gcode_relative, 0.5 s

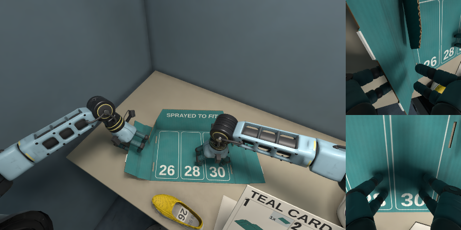R 410 -93 17, 0 0 -100, 12 -99 0, 77, tips 18 -46 131, 19 46 131, -19 40 131, -19 -40 131. L 397 192 55, -8 -39 -92, -16 -90 40, 37, tips 19 26 111, 19 -27 111, -19 -26 111, -19 26 111. Base. Head 9 52. Camera 123 14 645, 61 9 -79, 15 -99 0

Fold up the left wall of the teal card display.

T1 G91 G1 X0.0 Y0.0 Z0.0 A0.0 B0.0 C0.0 S77.5
T2 G91 G1 X14.1 Y-56.5 Z18.0 A11.7 B-1.4 C13.4 S35.4
M100 (base) 0.0 0.2 0.0
